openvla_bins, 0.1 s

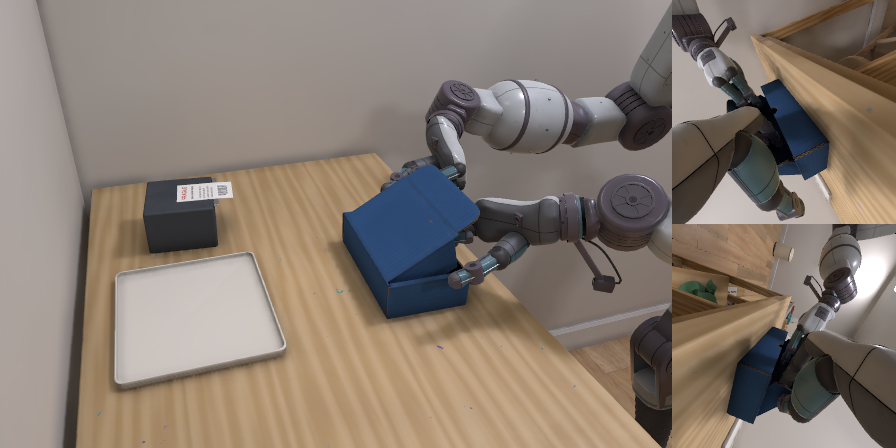R 103 -47 946, -82 47 -33, 53 40 -75, 0, tips 15 39 152, 27 57 152, 9 56 78. L 139 46 802, -88 40 -25, 41 40 -82, 64, tips 22 0 153, 21 -113 155, 8 -54 97. Base. Camera 1321, 1 -86 -50

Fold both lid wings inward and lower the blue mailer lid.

128 128 128 128 128 128 0 128 128 128 128 128 128 128 128 128 130 128 127 128 128 128 130 128 128 128 128 128 128 128 128 128 128 128 128
